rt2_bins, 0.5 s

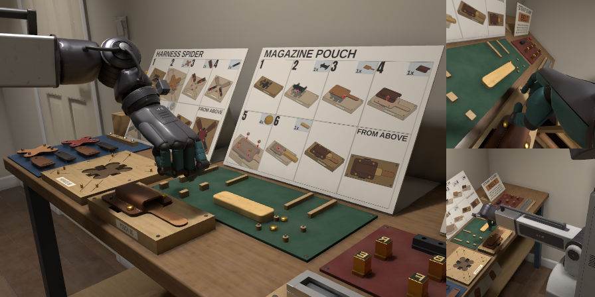R 694 -153 63, 0 0 -100, 30 -95 0, 9, tips 18 28 104, 18 67 105, 6 37 87, -9 31 78, -18 32 70. Base. Camera 385 -740 306, 54 80 -28, 82 -57 -6

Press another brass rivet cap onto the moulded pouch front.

0 146 92 129 129 128 200 230 128 128 128 128 128 128 128 128 128 128 128 128 128 128 128 128 128 128
